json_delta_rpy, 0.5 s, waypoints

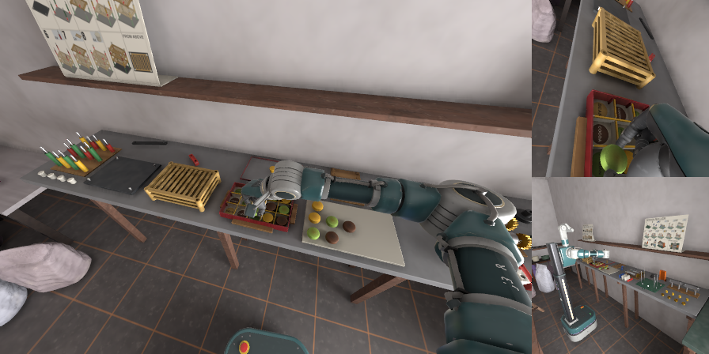R 454 97 53, -1 0 -100, 56 83 -1, 17, tips 15 25 124, 15 68 125, 6 44 66, -10 42 58, -21 40 53. Base. Head 9 46. Camera 134 10 542, 69 10 -72, 15 -99 0

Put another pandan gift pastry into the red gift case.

{"arm": {"position": {"x": 0.1, "y": 1.2, "z": -7.6}, "rotation": {"roll": 0.1, "pitch": -0.1, "yaw": 0.0}, "grip": 0.02, "thumb": {"thumb_x": 0.7, "thumb_y": 5.8, "thumb_z": -1.0}, "index": {"index_x": 0.6, "index_y": -5.4, "index_z": -1.1}, "middle": {"middle_x": 0.0, "middle_y": 0.1, "middle_z": 0.0}, "ring": {"ring_x": -0.2, "ring_y": -0.5, "ring_z": 0.5}, "little": {"little_x": 0.4, "little_y": 0.0, "little_z": 0.0}}}
